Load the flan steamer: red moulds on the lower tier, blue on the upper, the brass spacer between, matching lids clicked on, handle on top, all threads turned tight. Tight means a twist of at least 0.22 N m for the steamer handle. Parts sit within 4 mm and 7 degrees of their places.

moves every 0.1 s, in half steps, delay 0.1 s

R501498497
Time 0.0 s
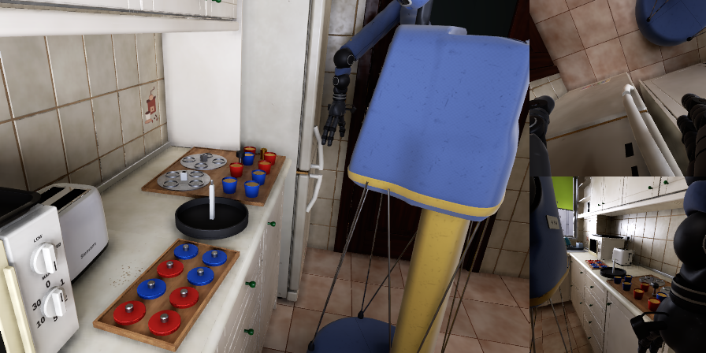C522 R591625675500600499444499417153t500408677i515590678m485590678e665470715

R501494497
R501484496e507494502
R501472496e505480502
R499460496e506468504
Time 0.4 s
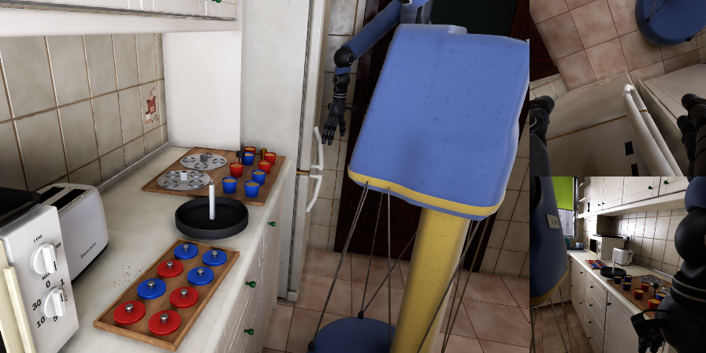C522 R591622675500600499444499417153t500408677i515590678m485590678e665468714

R501452497e510464503
R501442497e515456499
R501440497e514454497
R499448496e509458501
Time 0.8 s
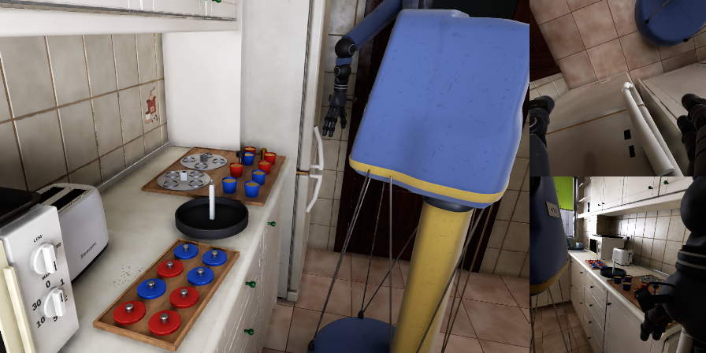C522 R591609675500600499444499417153t500408677i515590678m485590678e666457714

R499450496e509460501
R499456498e507464502
R501454497e510464503
R501456497e508466504
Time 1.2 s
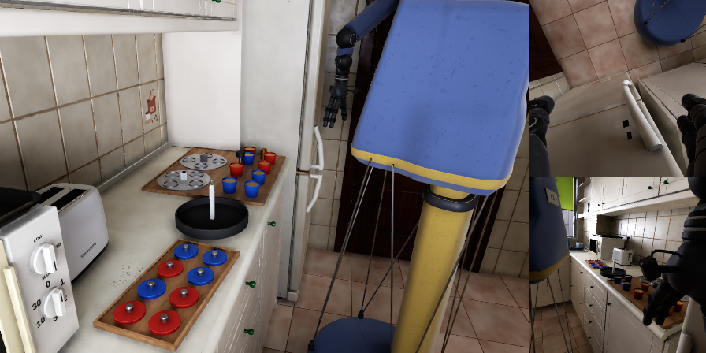C522 R591602675500600499444499417153t500408677i515590678m485590678e666448714

R501454496e510464503
R501456496e507464502
R499456496e507464502
R499456498e510466503
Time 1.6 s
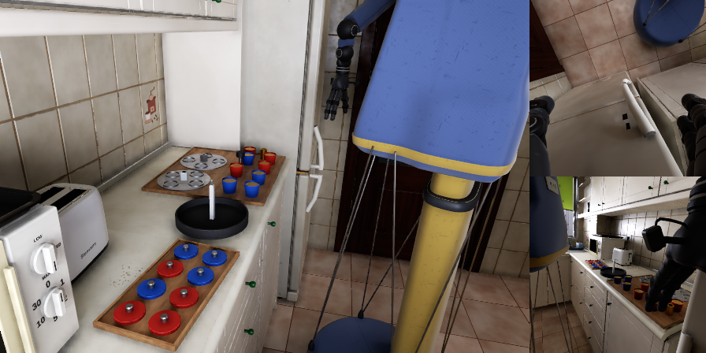C522 R591592675500600499444499417153t500408677i515590678m485590678e666439714

R501454497e511466502
R501452497e511464502
R501456496e508464504
R499464496e502470506
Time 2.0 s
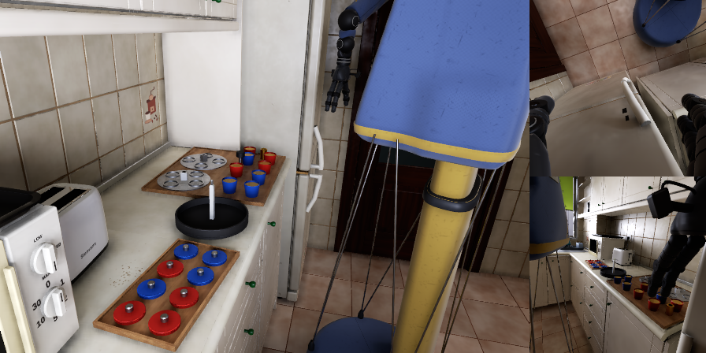C522 R591583675500600499444499417153t500408677i515590678m485590678e666430714

R501476496e503480508
hold
hold
hold
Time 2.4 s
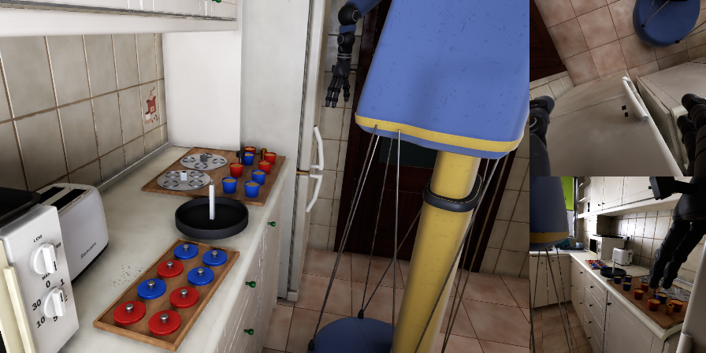C522 R591581675500600499444499417153t500408677i515590678m485590678e665427715

hold
hold
R499496496
B498504501
B496511502
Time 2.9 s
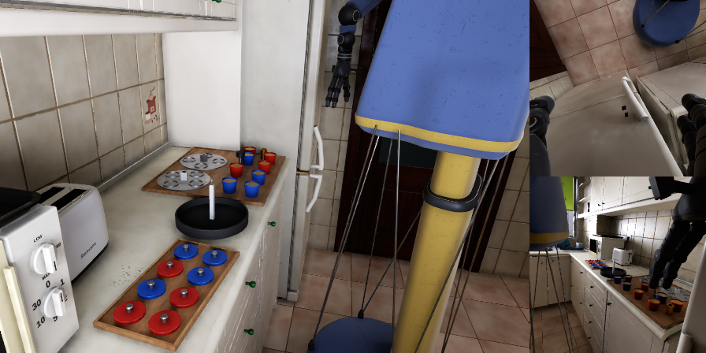C522 R591581675500600499444499417153t500408677i515590678m485590678e665426714

B493519504
B490526506
B486534508
B483541509
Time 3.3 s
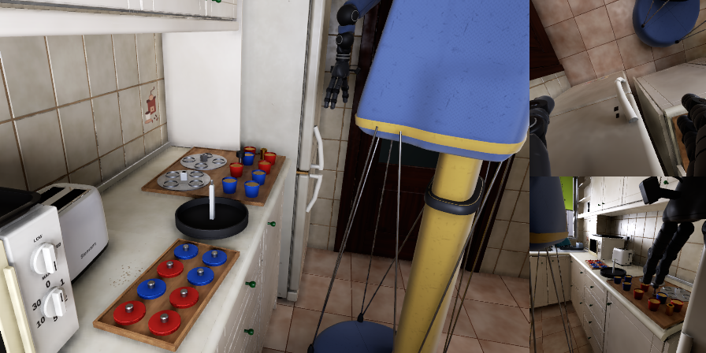C522 R586581663500600499446499416153t500408677i515590678m485590678e659426704

B481547510
B479553512
B477558513
B475561514
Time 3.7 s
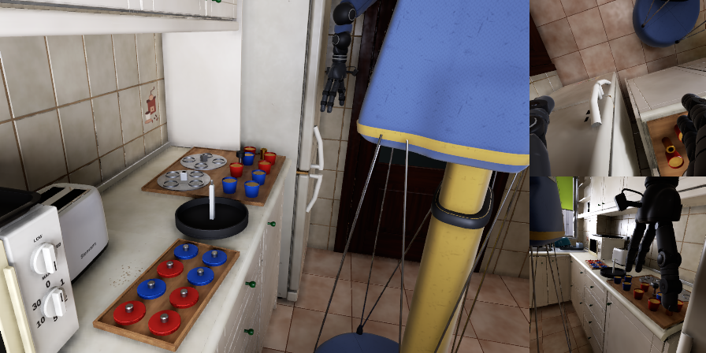C522 R579581643500600499448499415153t500408677i515590678m485590678e649426682

B474564514
B473566515
B472568515
B472568515
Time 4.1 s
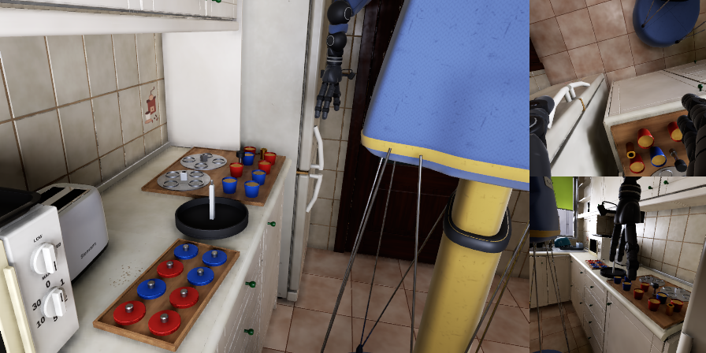C522 R567581608500600499452499412153t500408677i515590678m485590678e637426654

B472569515
B473567515
B474564514
B476560513
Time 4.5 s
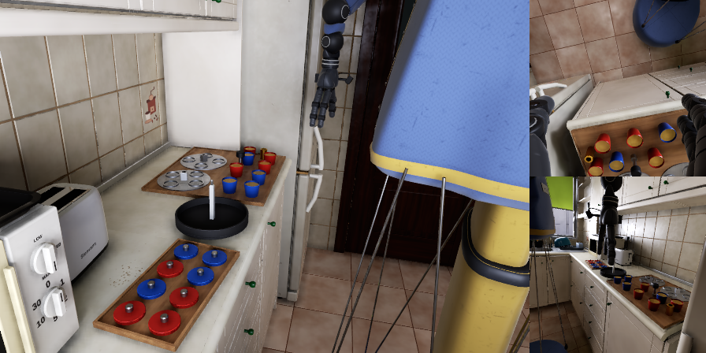C522 R558581576500600499456500410153t500408677i515590678m485590678e626426625

B477556512
B479551511
B482544510
B485538509
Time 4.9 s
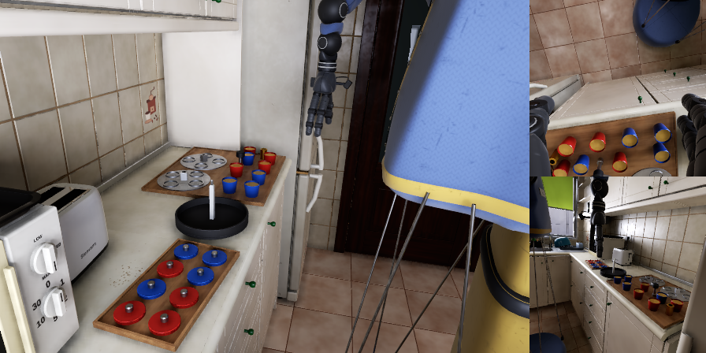C522 R552581551500600499459500409153t500408677i515590678m485590678e619427602

B488531507
B491524505
B493516504
B496508502
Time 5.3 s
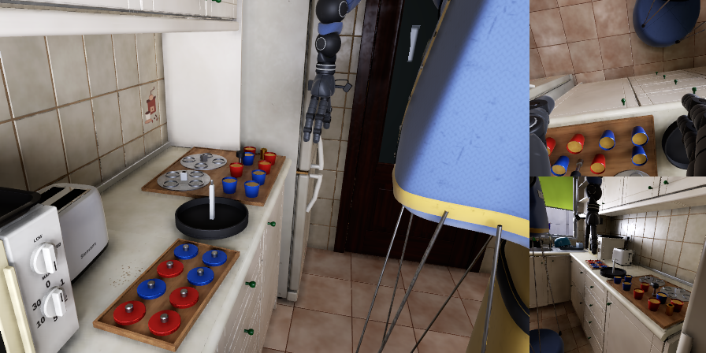C522 R549581538500600499460500408153t500408677i515590678m485590678e615427591

hold
hold
hold
hold
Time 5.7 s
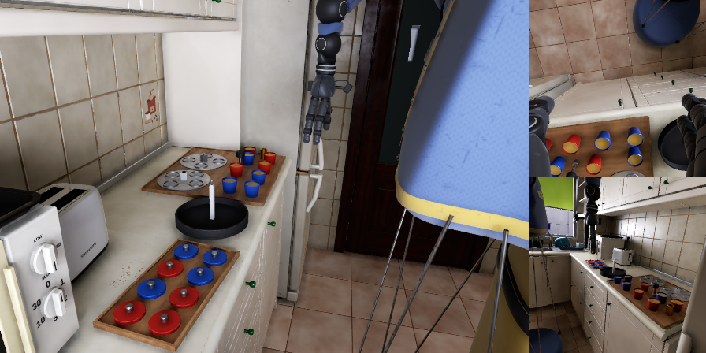C522 R549581538500600499460499408153t500408677i515590678m485590678e615427590

hold
hold
hold
hold
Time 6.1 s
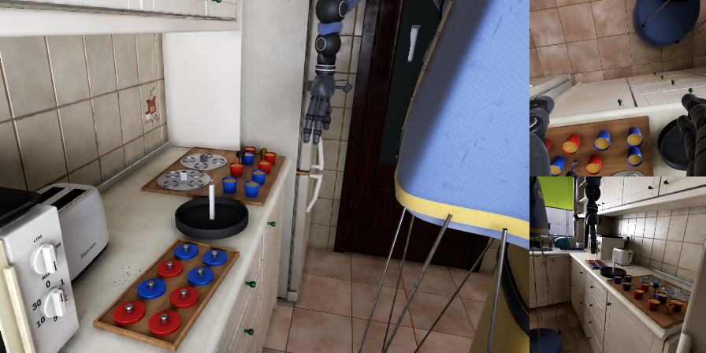C522 R549581538500600499461500408153t500408677i515590678m485590678e614426590

hold
hold
hold
R501496497
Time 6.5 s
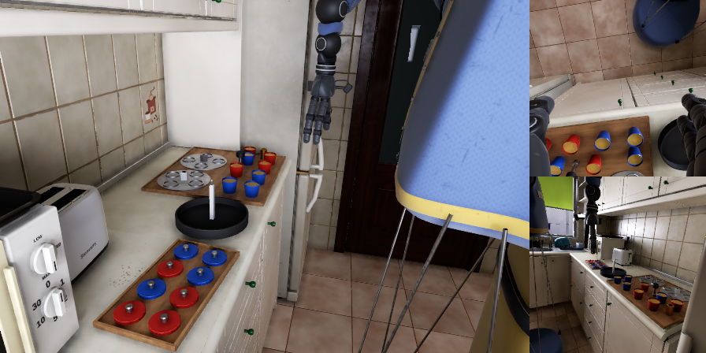C522 R549581538500600499461499408153t500408677i515590678m485590678e614426590

R502496499
R503496501501502502500
R503496503501504502500
R504496505501504502500
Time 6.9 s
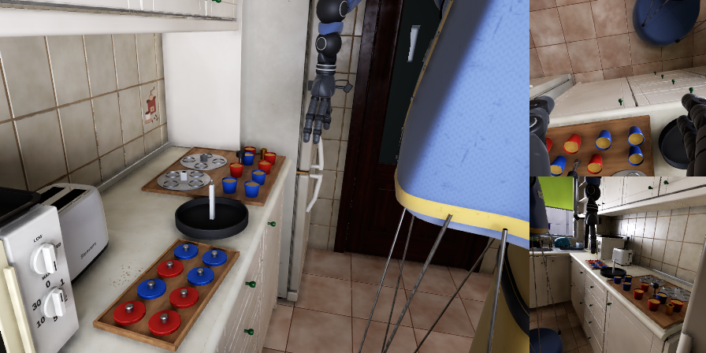C522 R549581539500600499459499409153t500408677i515590678m485590678e617427590

R503496508501504502500
R503496508501504502500
R503496508501504502500e522506503
R505496509501504502500
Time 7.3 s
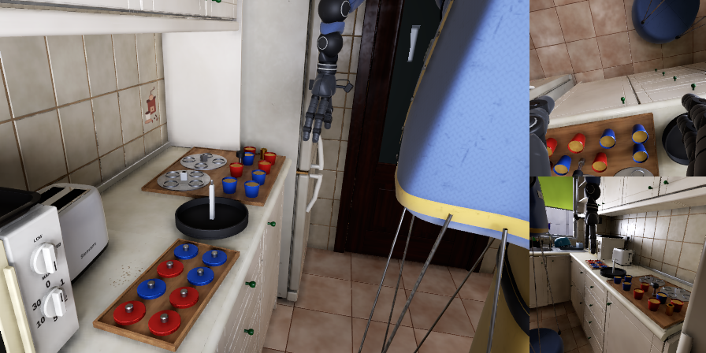C522 R550580541498600499456499410153t500408677i515590678m485590678e620428591

R503496509503506503500
R506498511501506504500
R507498513501506504500
R507496513501508504500e537514504
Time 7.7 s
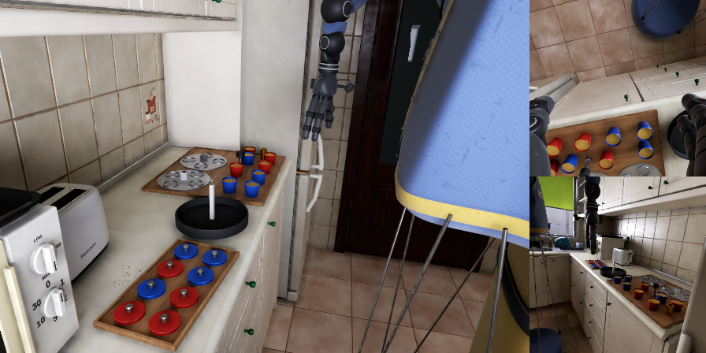C522 R551580544496600500453498412153t500408677i515590678m485590678e626430592

R505496513501508502500e532510501
R505498513501508502500e535516504
R505498513501508504500e542522506
R507498514501508504500e547520507
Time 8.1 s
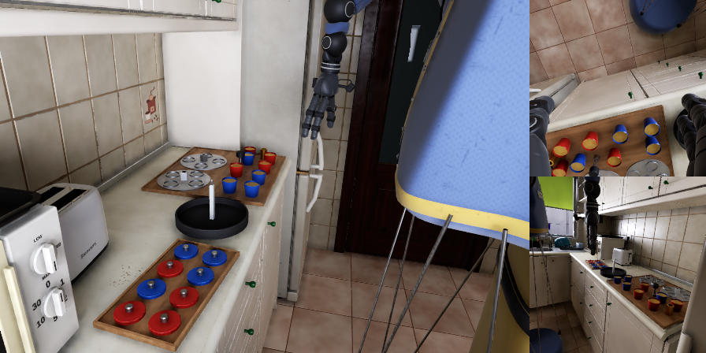C522 R552580547494600500448497415153t500408677i515590678m485590678e632432592

R507500514499508504500e546524505
R507500513499510504500
R507500513499510504500
R507502513499508504500
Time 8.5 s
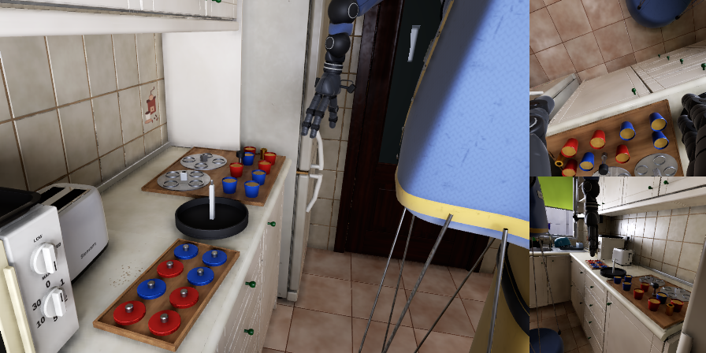C522 R553581551490600500442494419153t500408677i515590678m485590678e640435592

R508504510499508504500
R506504511500510506500
R505504509500510506500
R505506509499510504500e544540506
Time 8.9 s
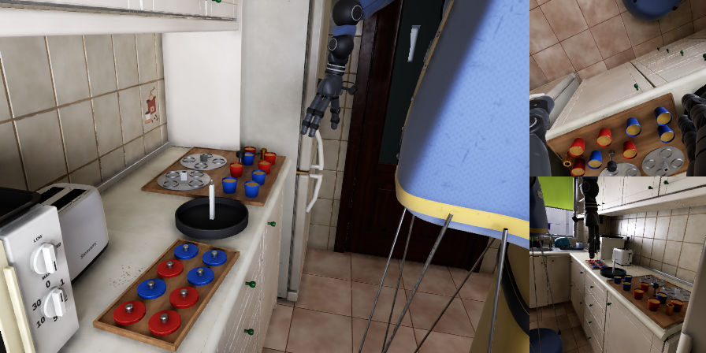C522 R554582554486599500437491423153t500408677i515590678m485590678e649441593

R505508507499510504500e540540505
R502510506498510505500e542544504
R501510504498508505500e542546504
R501512502498508505500e537548504
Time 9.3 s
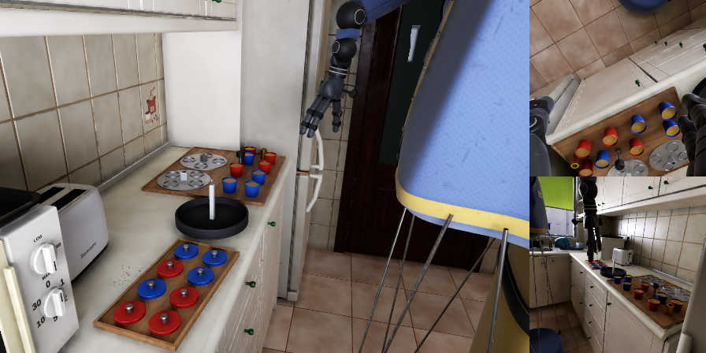C522 R554585556482598499433487427153t500408677i515590678m485590678e656449594

R500512500498508505500e537548504
R497514499498508505500e533548503
R495514498496508506500e532550501
R494516494496508506500e530550502
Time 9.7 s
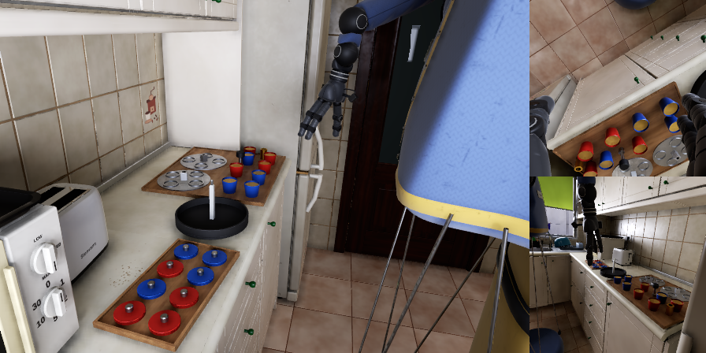C522 R553588556478598497429482432153t500408677i515590678m485590678e663460595

R491516493496508506500e524550502
R490518489496506506500e520548502
R487518488496506506500e513550502
R485518486496506506500e513548502
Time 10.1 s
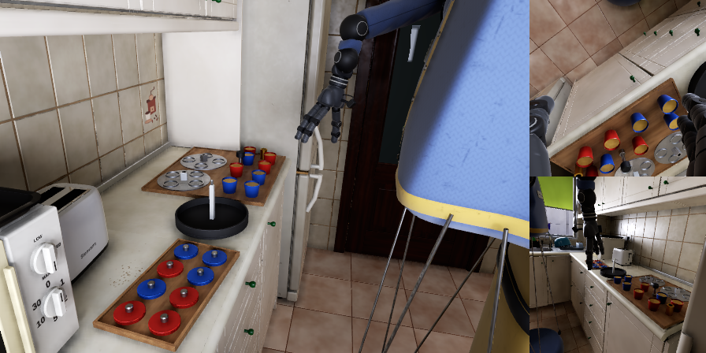C522 R551592555475597495427477435153t500408677i515590678m485590678e667472596

R481518483495504504500e510546505
R481520481495504504500e506546504
R478518480496504506500e499544503
R475518477496504506500e497546503
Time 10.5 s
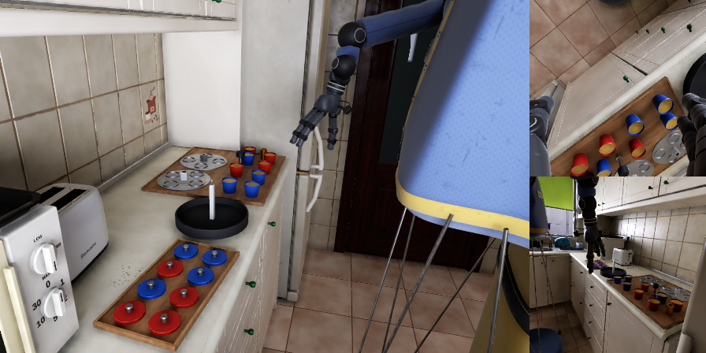C522 R546597551471595492426472439153t500408677i515590678m485590678e667484597

R474518473496502506500e493544505
R473518471495500504500
R469516471495500504500
R468516469495500504500e483538506
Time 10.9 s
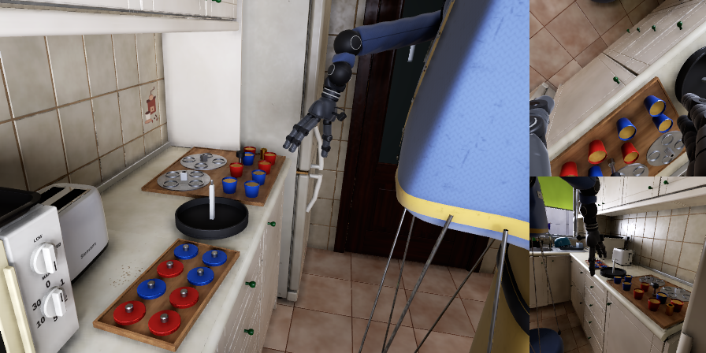C522 R541601547468594489426468440153t500408677i515590678m485590678e664497598

R465514466496500506500
R462512465496498506500
R463516462495496504500e470540506
R462510465498496505500e468530507
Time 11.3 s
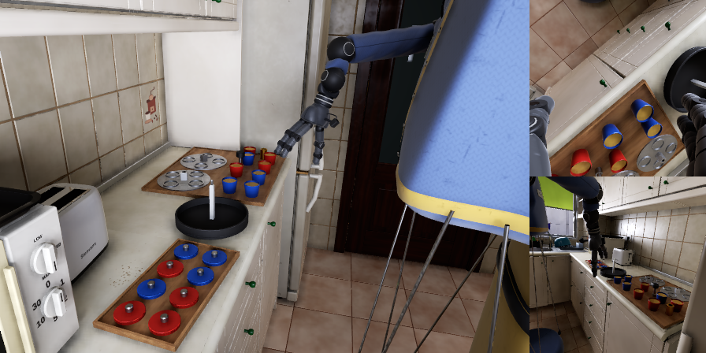C522 R534604540466593485428464441153t500408677i515590678m485590678e659508599

R456508458498496505500e461530510
R452506455498496505500e456534507
R455508456497496503500e458534506
R460504459497494503500e462526505
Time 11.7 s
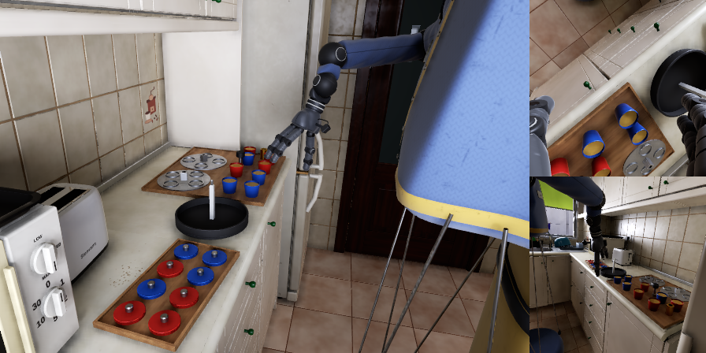C522 R523607531463591482432460439153t500408677i515590678m485590678e649516601

R460502459499494503500e455526505
R460502459499494504500e455522503
R458502458499492504500e453518504
R458500460501492504500e451514505
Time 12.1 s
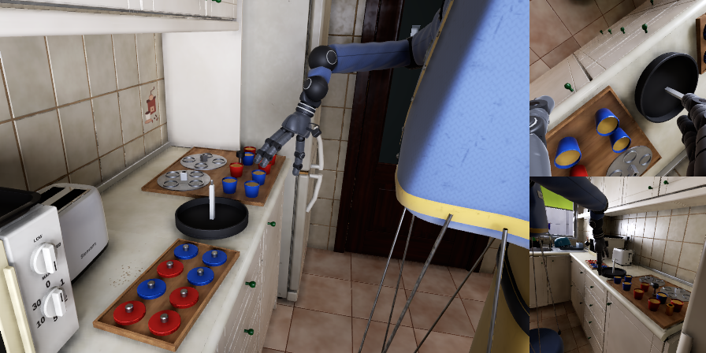C522 R515607524462590479435458436153t500408677i515590678m485590678e637522602

R460498459501492502500e446512504
R462498458501492502500e446510502
R463496460503490501500e444508503
R463496460503490501500e441504502
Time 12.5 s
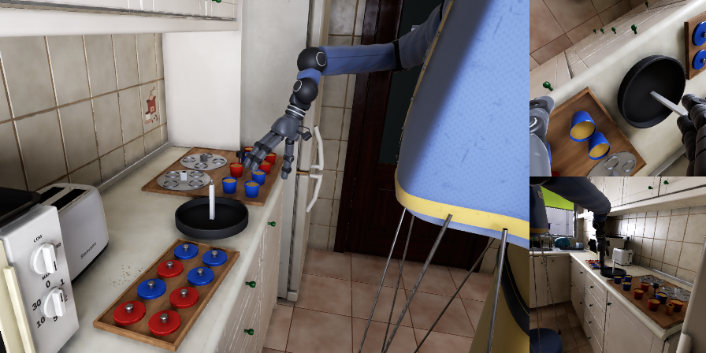C522 R507607517462590478440458432153t500408677i515590678m485590678e624525602

R461496461503488501500e439500500
R461494463504488501500e441500502
R464492464505490502500e442494499
R468494464505490502500e444492497
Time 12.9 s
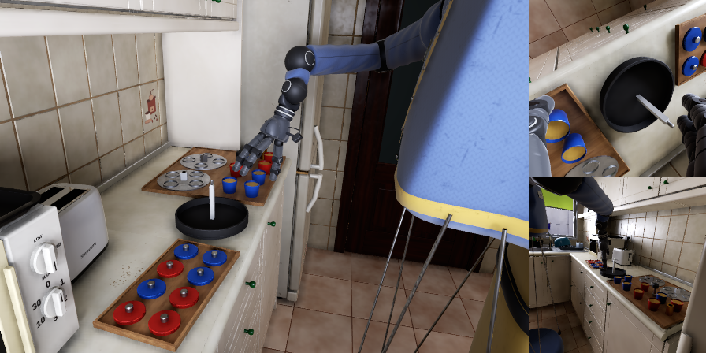C522 R498607508463590477447459426153t500408677i515590678m485590678e609525602

R469494466506490500500e440490498
R470492468506488500500e439486496
R470490470506490500500e444482497
R471490472506490500500e445480494
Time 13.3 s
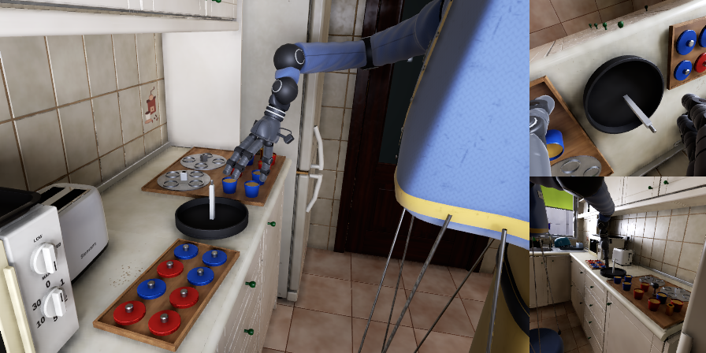C522 R491606503465591479453463420153t500408677i515590678m485590678e595522601

R472490474509490501500e445478494
R473490478509490501500e447476493
R476490479509490501500e448474491
R476490481509490501500e450470490
